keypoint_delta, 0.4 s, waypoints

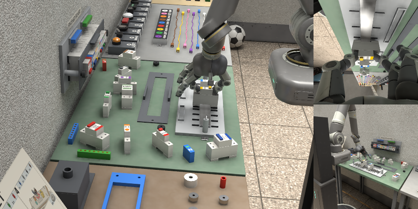R 200 739 1586, 3 90 44, -100 -1 8, 37, tips 0 -31 175, 30 94 176, 0 29 177, -30 94 176. Camera 837, 2 45 89, 100 -4 0

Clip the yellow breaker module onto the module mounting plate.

R501511500485500501515501499t500531488i500500500m500454478r500500500
